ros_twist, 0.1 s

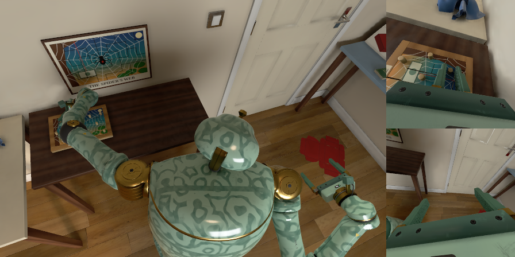R 180 -445 250, 89 17 -43, 36 -85 40, 110. L 484 682 39, -30 73 -61, 92 38 0, 21. Base. Camera -129 121 1035, 51 -9 -85, -1 -100 9

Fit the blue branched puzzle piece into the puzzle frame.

right_twist: {linear: {x: 0.000, y: 0.000, z: 0.000}, angular: {x: 0.00, y: 0.00, z: 0.00}}
right_gripper: {position: 0.110}
left_twist: {linear: {x: -0.009, y: 0.003, z: 0.080}, angular: {x: 0.00, y: 0.00, z: 0.00}}
left_gripper: {position: 0.021}
cmd_vel: {linear: {x: 0.000, y: 0.000}, angular: {z: 0.00}}
